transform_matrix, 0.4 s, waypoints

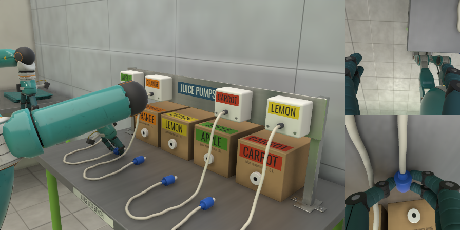R 545 33 22, 49 12 -86, -7 99 10, 20, tips 0 -18 145, 12 19 146, -12 19 146. L 321 309 140, 0 1 -100, 0 -100 -1, 126, tips 0 75 145, 12 -74 147, -12 -74 147. Base. Camera -28 -938 469, 64 72 -27, 75 -66 1
right matrix: -0.868 -0.071 0.492 0.545 -0.013 0.993 0.121 0.033 -0.497 0.098 -0.862 0.022; gripper: 0.020; thumb: 0.000 -0.018 0.145; index: 0.012 0.019 0.146; middle: -0.012 0.019 0.146
left matrix: 1.000 0.001 -0.002 0.321 0.001 -1.000 0.008 0.309 -0.002 -0.008 -1.000 0.140; gripper: 0.126; thumb: 0.000 0.075 0.145; index: 0.012 -0.074 0.147; middle: -0.012 -0.074 0.147
base: 0.000 0.000 0.000

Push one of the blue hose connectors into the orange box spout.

right matrix: -0.868 -0.072 0.492 0.547 -0.014 0.993 0.121 0.069 -0.497 0.098 -0.862 0.033; gripper: 0.005; thumb: 0.000 0.012 0.128; index: 0.012 -0.006 0.135; middle: -0.012 -0.006 0.135
